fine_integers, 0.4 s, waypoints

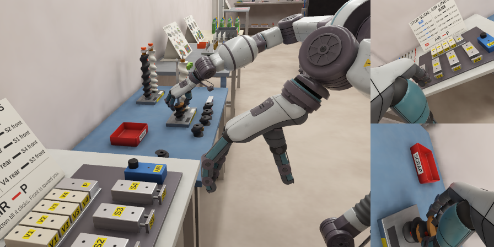R 710 -672 99, 16 -48 -86, 95 31 0, 39, tips 22 24 153, 34 84 155, 9 85 154. L 543 345 329, 0 0 -100, -100 0 0, 119, tips 22 14 152, 30 -130 154, 6 -130 154. Base. Camera 650 850 664, 2 -92 -40, -100 0 -4
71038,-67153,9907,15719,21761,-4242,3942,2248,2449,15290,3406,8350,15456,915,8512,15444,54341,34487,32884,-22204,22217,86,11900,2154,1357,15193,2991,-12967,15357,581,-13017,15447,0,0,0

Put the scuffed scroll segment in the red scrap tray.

71149,-67061,26308,15739,21782,-4270,2458,2195,3715,15094,3263,7549,15264,904,7722,15221,54262,34552,32909,-22202,22214,73,11900,2154,1356,15194,2991,-12967,15357,582,-13017,15447,14,-1,0
